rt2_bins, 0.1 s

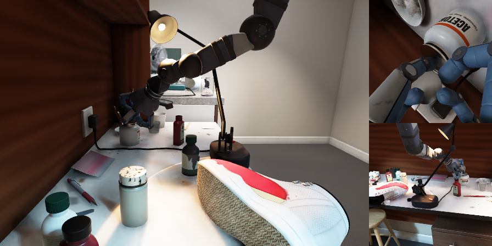R 480 -161 841, 56 -47 -68, 43 87 -25, 7, tips 0 0 146, 23 0 109, 0 23 108, -23 0 108. Base. Camera 333 656 1033, -6 -97 -24, -100 5 2

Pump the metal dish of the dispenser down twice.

0 128 128 132 128 128 128 243 128 128 128 128 128 128 128 128 128 128 128 128 128 128 128
